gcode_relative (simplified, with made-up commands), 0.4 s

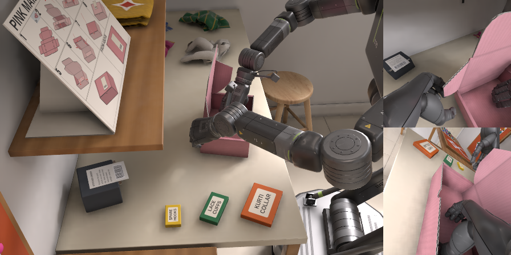R 464 -46 817, 5 -1 -100, 40 92 1, 61, tips 15 9 124, 21 85 126, 4 84 125, -12 85 122, -27 87 109. L 537 166 928, -17 -51 -85, -99 11 13, 31, tips 15 -24 124, 21 -72 126, 4 -69 125, -13 -70 122, -27 -72 109. Base. Camera 441 1062 1750, 13 -74 -66, -99 -15 -2

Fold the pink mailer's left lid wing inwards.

T1 G91 G1 X-0.1 Y0.4 Z0.1
T2 G91 G1 X-18.2 Y-24.7 Z-1.3 A3.5 B-10.0 C10.8 S29.3
